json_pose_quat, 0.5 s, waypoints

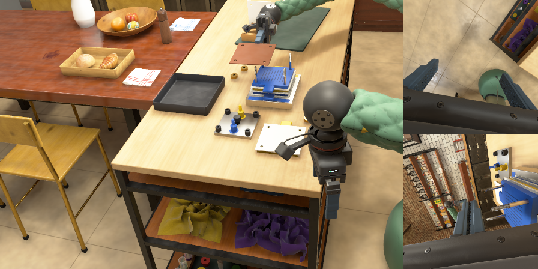R 743 -309 178, 33 94 -7, -2 -7 -100, 3. L 693 558 262, 0 0 -100, 0 -100 0, 110. Base. Camera 859 1207 927, 8 -80 -60, -99 0 -13
{"right": {"position": [0.743, -0.309, 0.178], "rotation": [0.671, -0.722, 0.124, -0.117], "gripper": 0.003}, "left": {"position": [0.693, 0.558, 0.262], "rotation": [0.000, -1.000, 0.000, 0.001], "gripper": 0.110}, "base": [0.000, 0.000, 0.000]}

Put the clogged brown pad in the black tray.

{"right": {"position": [0.940, -0.329, 0.143], "rotation": [0.592, -0.787, 0.141, -0.106], "gripper": 0.000}, "left": {"position": [0.693, 0.559, 0.261]}}
